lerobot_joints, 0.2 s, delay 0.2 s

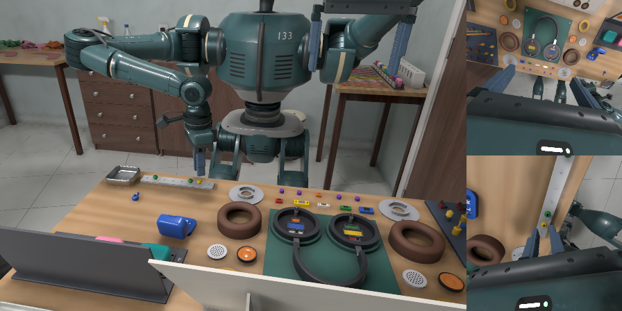R joints 96 41 -108 128 -95 77 -33, 335 -129 854, 1 -1 -100, -87 -50 0, 21. L joints 136 26 -118 72 -50 99 -141, 494 175 1167, 0 0 -100, 0 -100 0, 110. Torso joints 339. Base. Camera 1017 75 1268, -87 -15 -47, -17 99 1
{"right_j1.pos": 96.3, "right_j2.pos": 40.7, "right_j3.pos": -107.9, "right_j4.pos": 127.6, "right_j5.pos": -95.2, "right_j6.pos": 76.7, "right_j7.pos": -33.2, "right_grip.pos": 19, "left_j1.pos": 136.2, "left_j2.pos": 25.8, "left_j3.pos": -117.8, "left_j4.pos": 71.7, "left_j5.pos": -50.2, "left_j6.pos": 99.3, "left_j7.pos": -141.1, "left_grip.pos": 100, "t1.pos": 339.4, "forward.pos": 0.0, "left.pos": 0.0, "turn_left.pos": 0.0}

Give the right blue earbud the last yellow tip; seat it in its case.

{"right_j1.pos": 92.7, "right_j2.pos": 39.7, "right_j3.pos": -110.0, "right_j4.pos": 126.1, "right_j5.pos": -99.8, "right_j6.pos": 74.6, "right_j7.pos": -32.7, "right_grip.pos": 19, "left_j1.pos": 136.2, "left_j2.pos": 25.8, "left_j3.pos": -117.8, "left_j4.pos": 71.9, "left_j5.pos": -50.3, "left_j6.pos": 99.2, "left_j7.pos": -141.0, "left_grip.pos": 100, "t1.pos": 339.7, "forward.pos": -0.1, "left.pos": 0.0, "turn_left.pos": 0.0}
